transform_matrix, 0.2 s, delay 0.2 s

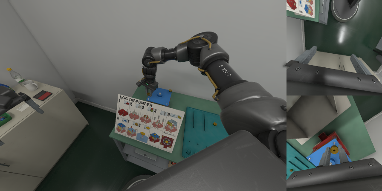R 600 -268 209, 0 0 -100, 90 44 0, 25. L 430 280 439, 0 0 -100, -71 71 0, 110. Base. Camera 124 -30 754, 63 -26 -73, -38 -93 0
right matrix: -0.440 0.898 -0.003 0.600 0.898 0.440 0.000 -0.268 0.002 -0.003 -1.000 0.209; gripper: 0.025
left matrix: -0.706 -0.708 -0.003 0.430 -0.708 0.706 0.002 0.280 0.001 0.003 -1.000 0.439; gripper: 0.110
base: 0.000 0.000 0.000

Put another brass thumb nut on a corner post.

right matrix: -0.471 0.882 -0.003 0.599 0.882 0.471 0.001 -0.269 0.002 -0.003 -1.000 0.202; gripper: 0.017
left matrix: -0.707 -0.708 -0.002 0.430 -0.708 0.707 0.002 0.280 0.000 0.003 -1.000 0.439
